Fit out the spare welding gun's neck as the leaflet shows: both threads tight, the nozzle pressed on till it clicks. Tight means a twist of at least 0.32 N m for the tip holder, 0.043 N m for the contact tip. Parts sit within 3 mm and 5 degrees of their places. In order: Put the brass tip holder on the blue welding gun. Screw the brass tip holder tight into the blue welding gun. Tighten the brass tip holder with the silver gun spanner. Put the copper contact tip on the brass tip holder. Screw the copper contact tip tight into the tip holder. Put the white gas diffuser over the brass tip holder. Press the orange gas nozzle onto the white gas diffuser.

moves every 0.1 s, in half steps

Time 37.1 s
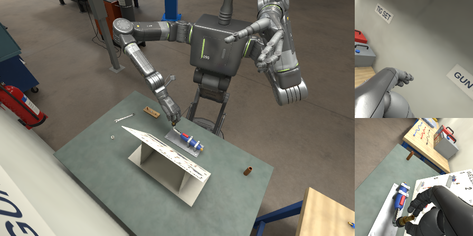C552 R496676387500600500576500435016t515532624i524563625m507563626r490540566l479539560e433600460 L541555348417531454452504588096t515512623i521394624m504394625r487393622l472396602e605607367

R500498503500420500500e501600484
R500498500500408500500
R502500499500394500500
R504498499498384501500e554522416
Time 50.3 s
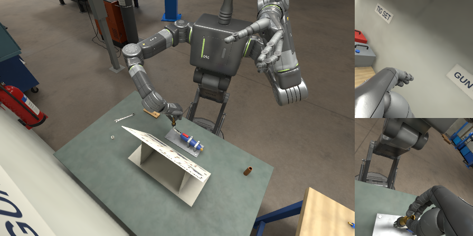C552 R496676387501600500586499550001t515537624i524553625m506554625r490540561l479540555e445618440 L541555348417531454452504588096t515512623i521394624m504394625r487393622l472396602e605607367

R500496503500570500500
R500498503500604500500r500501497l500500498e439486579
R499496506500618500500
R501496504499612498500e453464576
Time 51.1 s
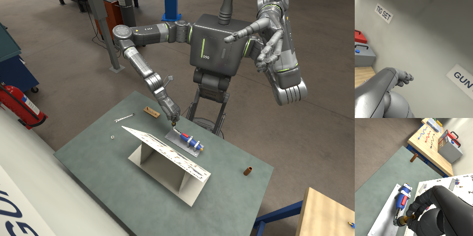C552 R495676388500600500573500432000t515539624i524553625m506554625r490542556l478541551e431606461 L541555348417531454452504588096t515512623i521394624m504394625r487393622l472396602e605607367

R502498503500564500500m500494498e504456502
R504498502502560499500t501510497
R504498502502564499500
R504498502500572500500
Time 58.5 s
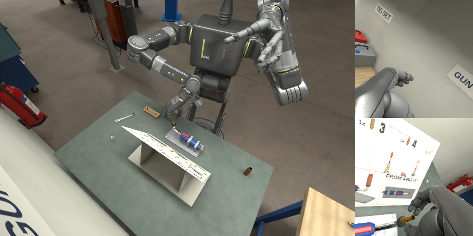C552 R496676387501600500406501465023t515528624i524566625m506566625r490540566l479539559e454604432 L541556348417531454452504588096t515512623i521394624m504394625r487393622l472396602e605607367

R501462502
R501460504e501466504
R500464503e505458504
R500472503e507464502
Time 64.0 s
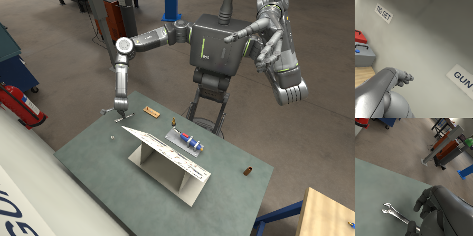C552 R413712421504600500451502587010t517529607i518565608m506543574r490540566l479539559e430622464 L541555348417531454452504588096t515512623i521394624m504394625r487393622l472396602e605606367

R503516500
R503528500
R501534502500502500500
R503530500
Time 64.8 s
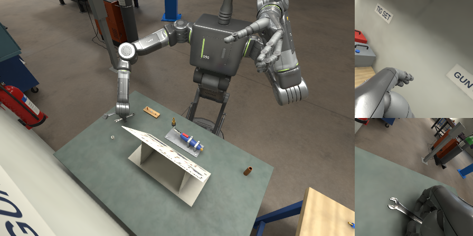C552 R413721421504600500451502587009t517529607i518564607m506543574r490540566l479539559e433628462 L541555348417531454452504588096t515512623i521394624m504394625r487393622l472396602e605606367

hold
R503502500i499501501
Rt500505500i500496501e501498492
hold
Ri500496501
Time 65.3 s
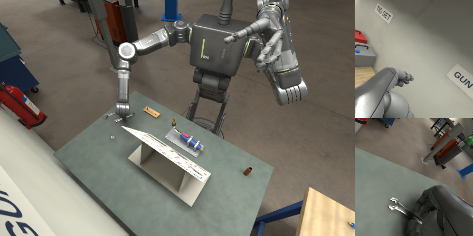C552 R413721421503600501451501587005t517532607i518562607m506543574r490540566l479539559e433627461 L541556348417531454452504588096t515512623i521394624m504394625r487393622l472396602e605607367

Rt500502500i500496501
Ri500496501
Rt500502500i500496501
Rt500503500i500496501
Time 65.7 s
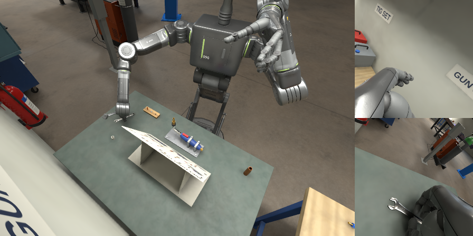C552 R413721421503600501452501587000t517535607i518557608m506543574r490540566l479539559e433627461 L541555348417531454452504588096t515512623i521394624m504394625r487393622l472396602e605607367

Ri500495500
Rt500500499i500499500r500500499
Rt501502497i501497498m500500498r500500498l500501499
R504502499t501503497i501496497m500500497r500500497l500500497
R503496500t501504498i501495498m500500497r500500497
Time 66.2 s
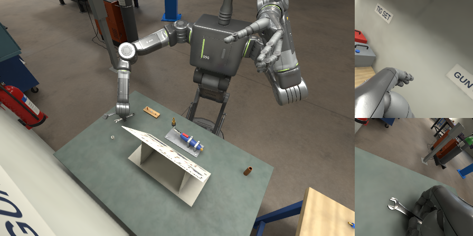C552 R413721421504600501451501587000t518536605i519557607m506543572r490540564l479539558e433627461 L541555348417531454452504588096t515512623i521394624m504394625r487393622l472396602e605607367

R503488500t500504499m500500497r500500497l501500497
R503480500m500500497r500500497
R503476500m500500497r500500497l500501498
R501476502m500500497r500500497l500500498
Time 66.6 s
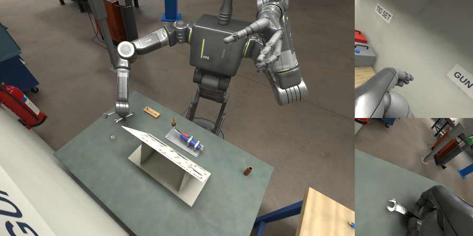C552 R413719421504600500451502587000t518535606i519555607m506543569r490540561l479540555e432626462 L541555348417531454452504588096t515512623i521394624m504394625r487393622l472396602e605607368

R501482502
R501490502m500500497r500501497l500501498
hold
hold
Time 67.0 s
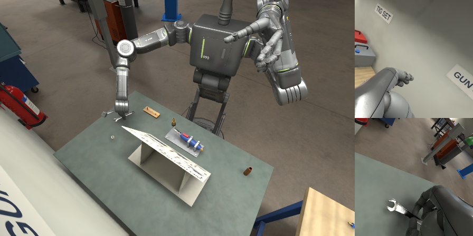C552 R413717421504600500451502587000t518535606i519555607m506543565r491541557l479541552e431625463 L541555348417531454452504588096t515512623i521394624m504394625r487393622l472396602e605606367

Rm500501498r499501499l500501499
R503494500
R507486500500496500500t500503498i500498499m500501499r499502499
R512474499498492501500r500501500
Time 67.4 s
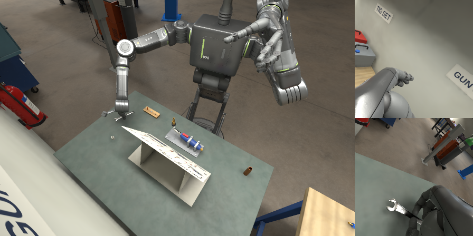C552 R413715421504600500450502587000t518535606i519556607m506545563r490542556l478542551e431624463 L541555348417531454452504588096t515512623i521394624m504394625r487393622l472396602e605607367

R519458495498480501500m500500501l500500501
R528444494497468500500m500500502r500500501
R537434489498458497500t500502499r500500501e487454523
R543436487498450497500m500500502r500500501l501499501
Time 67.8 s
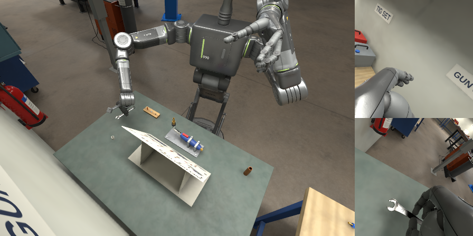C552 R419705419505600499431504572000t518535606i519556607m506544565r490542557l478541552e429617467 L541555348417531454452504588096t515512623i521394624m504394625r487393622l472396602e605607367

R549438485496448498500r500500501l501499501
R552442486496446498500i500499500
R555446483498446497500r500499501l500500501
R558450484498446497500
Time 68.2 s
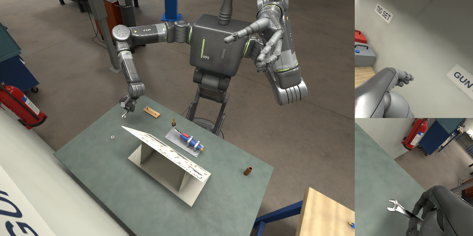C552 R429694416507600499409507542000t518535606i519556608m506544566r490542559l478541553e427611472 L541555348417531454452504588096t515512623i521394624m504394625r487393622l472396602e605607367

R561454481498446497500t500503499i500497499m500500501e501472504
R564456479498446497500
R567462479499446496500
R569466478499444496500
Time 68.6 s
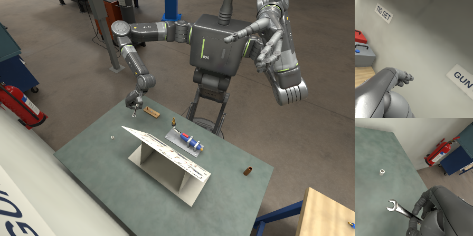C552 R442686411510600501401509505000t517535607i519556608m506544567r490541559l478541554e427606473 L541555348417531454452504588096t515512623i521394624m504394625r487393622l472396602e605607367

R569470478499444496500
R570472477499446496500e504482489
R573476477501446494500e508482481
R573482474501446494500e509486478
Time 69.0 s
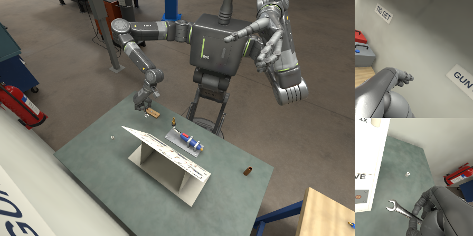C552 R456681407511599506406513467000t517535607i519556608m506544567r490541559l478541554e428602471 L541555348417531454452504588096t515512623i521394624m504394625r487393622l472396602e605606367

R573488474501446494500e509490478
R573492474501446494500e511492474
R573498477502448496500
R572502475500452497500
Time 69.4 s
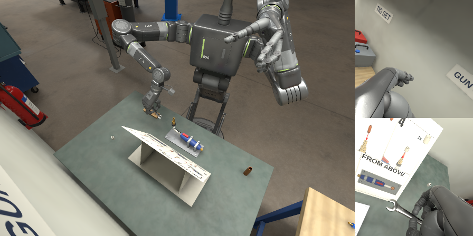C552 R470680401511599511425516436000t517535607i519556608m506544567r490541559l478541554e430601465 L541555348417531454452504588096t515512623i521394624m504394625r487393622l472396602e605606367

R566508477500462497500
R555510480500476497500
R540508487500488497500
R525504493
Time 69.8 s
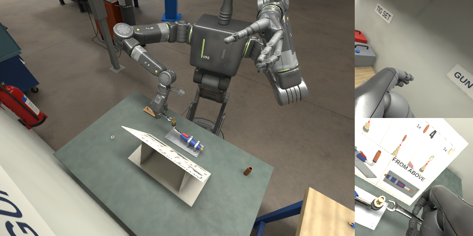C552 R480682398511598514436517425000t517535607i519556608m506544567r490541559l478541554e433602458 L541555348417531454452504588096t515512623i521394624m504394625r487393622l472396602e605607367

hold
R503498500498500501500
hold
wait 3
R500498503
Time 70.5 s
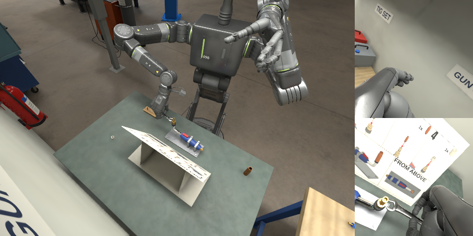C552 R481683397510599513436517425000t517535607i519556608m506544567r490541559l478541554e434603457 L541555348417531454452504588096t515512623i521394624m504394625r487393622l472396602e605607367

hold
R500498503
hold
hold
R503498500492500503500e500496500
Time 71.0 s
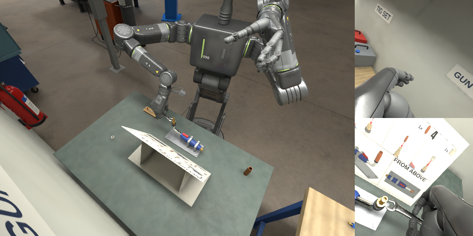C552 R481683397510599513436516425000t517535607i519556608m506544567r490541559l478541554e434603457 L541555348417531454452504588096t515512623i521394624m504394625r487393622l472396602e605607367

R504498499485500507500e502498496
R509498498486500505500
R509498498
R507502500498500501500
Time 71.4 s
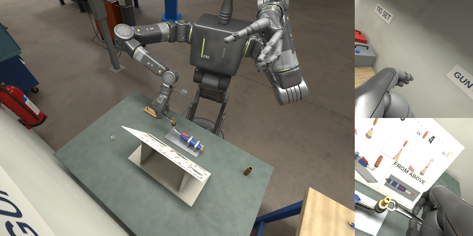C552 R482683396508600506436509424000t517535607i519556608m506544567r490541559l478541554e434603456 L541555348417531454452504588096t515512623i521394624m504394625r487393622l472396602e606606367

R507498500
R507498500
R507498500
hold
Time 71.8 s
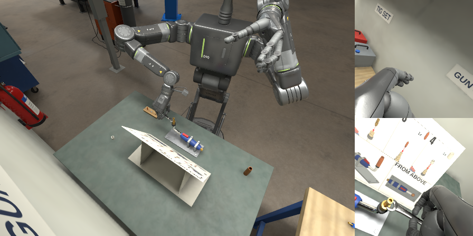C552 R483683396507600505436509424000t517535607i519556608m506544567r490541559l478541554e435603455 L541555348417531454452504588096t515512623i521394624m504394625r487393622l472396602e606606367

hold
hold
R506498501t501503499i501496498
R507498500499500498500i501496497m500500499r500501499
R509498498t501504498l501500499
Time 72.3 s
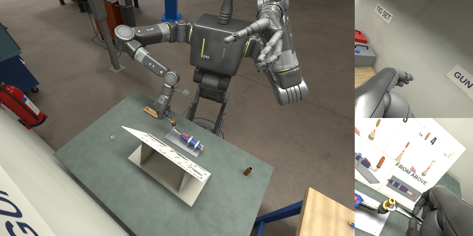C552 R484683396508600505436509424000t518535607i519555608m506544566r490542559l478541554e435603454 L541555348417531454452504588096t515512623i521394624m504394625r487393622l472396602e606606367

R509498498500502500500m500500498
R510498503500508500500r500500499
R508498507500516500500
R507496510500522500500
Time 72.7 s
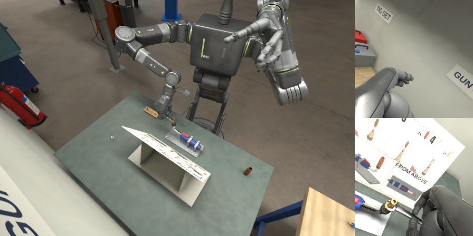C552 R485683396508600505432509427000t518535606i519556608m506544565r490542558l479541553e436604452 L541555348417531454452504588096t515512623i521394624m504394625r487393622l472396602e606606367

R508496511500524500500
R510498510500522500500
R510500510500522500500
R510500510500522500500e514500479
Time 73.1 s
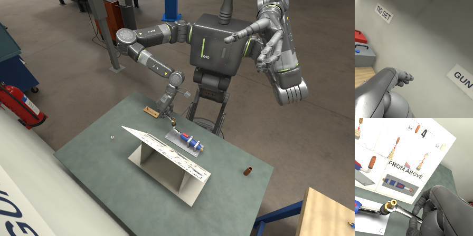C552 R486683397509600503421509439000t518536606i519556608m506544565r490542558l479541553e438605449 L541555348417531454452504588096t515512623i521394624m504394625r487393622l472396602e606606367

R511498512500522500500
R509498508
R506500505500506500500
hold
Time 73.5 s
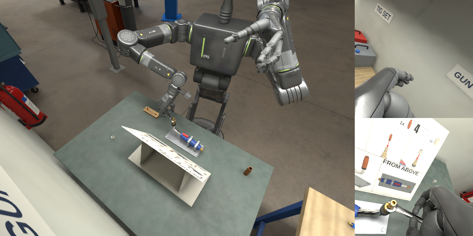C552 R487683398509600502415509448000t518536606i519557608m506544565r490542558l479541553e440605447 L541556348417531454452504588096t515512623i521394624m504394625r487393622l472396602e606606367

hold
hold
R502498503501496502500
R501498502501494502500
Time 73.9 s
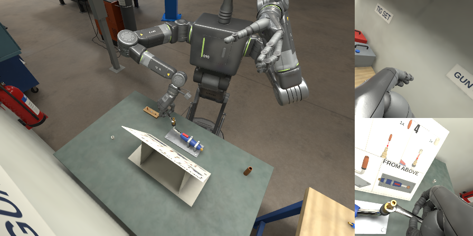C552 R487683398509600502416509447000t518536606i519557608m506544565r490542558l479541553e440605446 L541555348417531454452504588096t515512623i521394624m504394625r487393622l472396602e606606367

R500498500500488500500
R497498500500486500500
R493498500500486500500
R490498503500488500500
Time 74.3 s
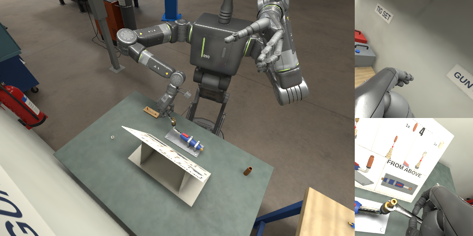C552 R486683398509600504421509440000t518536606i519556608m506544564r490542558l479541553e439604448 L542555348417531454452504588096t515512623i521394624m504394625r487393622l472396602e606606368

R485498507
R481498512
R472496519
R464492525498504501500
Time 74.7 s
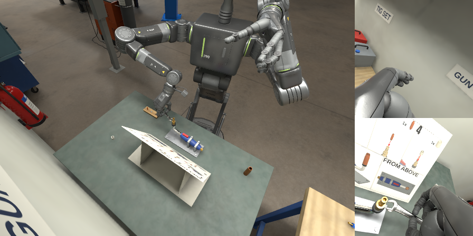C552 R482683400509600504422509438000t518535607i519555607m506544564r490542558l479541553e436604453 L541555348417531454452504588096t515512623i521394624m504394625r487393622l472396602e606606367

R446492528498514501500e477490545
R433494531501528502500
R420498531501544502500
R413504531502556503500
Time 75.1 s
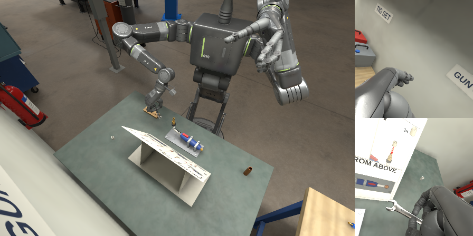C552 R467682406509600502410508458000t518535607i519555606m506544564r490542558l479541553e431603463 L541555348417531454452504588096t515512623i521394624m504394625r487393622l472396602e606606367

R412514530501560504500
R413520528501562504500e489514526
R413526528502564503500e493510518
R415530524502564503500
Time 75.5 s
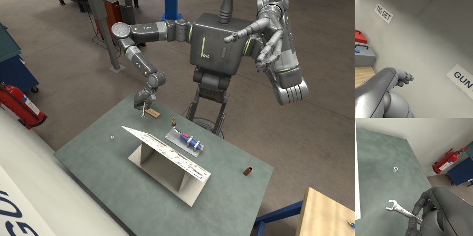C552 R450687412507600500400507500000t518535607i519555606m506544564r490542558l479541553e428606469 L541555348417531454452504588096t515512623i521394624m504394625r487393622l472396602e606606367

R417536523502564503500
R419540522502562503500
R421542522504562502500
R423546521504562502500
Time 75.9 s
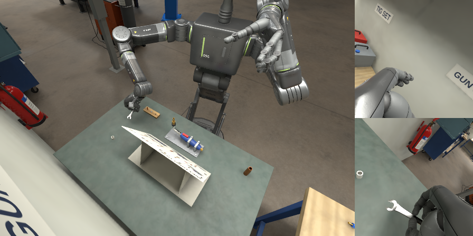C552 R433696416505600500410505543000t518535607i519555606m506544564r490542558l479541553e428611470 L541555348417531454452504588096t515512623i521394624m504394625r487393622l472396602e606606367

R427552520504562502500e507528482
R431558518504562502500
R439562516503560500500
R447564516501554502500
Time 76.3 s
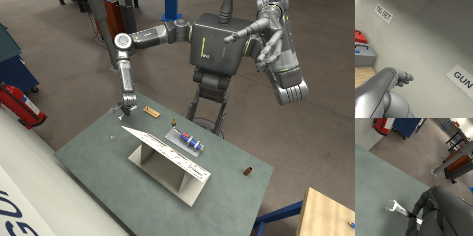C552 R419708419505600500436503577000t518535607i519555606m506544564r490542558l479541553e429618467 L541555348417531454452504588096t515512623i521394624m504394625r487393622l472396602e606606367

R457562513501542502500
R467552510501528502500
R482536506500514500500
R492520503
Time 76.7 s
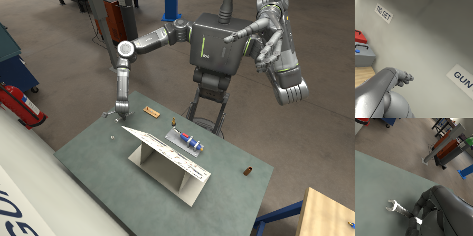C552 R413718421505600500451502587000t518535607i519555606m506544564r490542558l479541553e432626463 L541555348417531454452504588096t515512623i521394624m504394625r487393622l472396602e606606367

R498512501
R500510500i500497500
R503510500
R503508500i500498499
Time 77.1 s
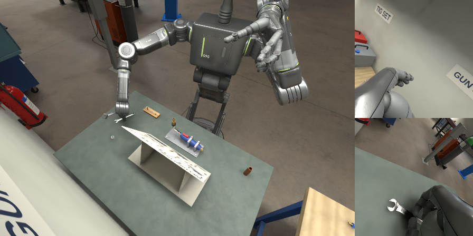C552 R412721421504600500451502587000t518535606i519555608m506544564r490542558l479541553e433628462 L541555348417531454452504588096t515512623i521394624m504394625r487393622l472396602e606606367

Rt500501500i500499499
Rt500499501i500499499
Rt500498501i500500499
Rt500497501i500501499
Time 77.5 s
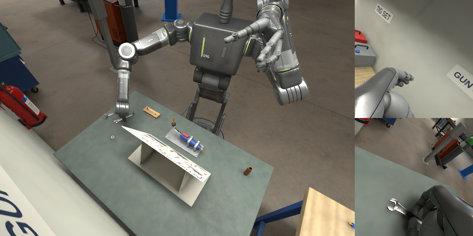C552 R413721421504600500451502587001t518534607i519556607m506544564r490542558l479541553e433628462 L541555348417531454452504588096t515512623i521394624m504394625r487393622l472396602e606606367

Rt500496501i500502499
Rt500494500i499507499m500500502r500500501l500500501
Rt500492501i499509500m500499505r500499504l500499504
R501498502t500493501i499506501m500500506r500499504
